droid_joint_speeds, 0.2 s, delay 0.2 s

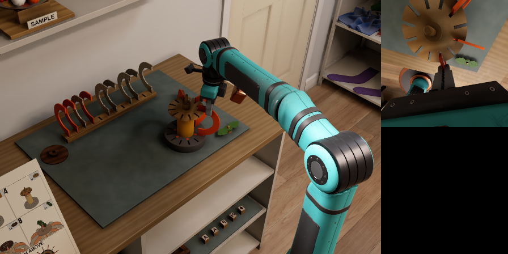R joints 9 -5 104 1 80 134, 600 -81 155, 2 2 -100, 60 -80 0, 3. Base. Camera -365 741 1176, 60 -46 -65, -59 -81 3

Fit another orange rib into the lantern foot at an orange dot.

[0.01, 0.00, 0.01, 0.01, -0.01, -0.01, 0.83, 0.000, 0.000, 0.00]
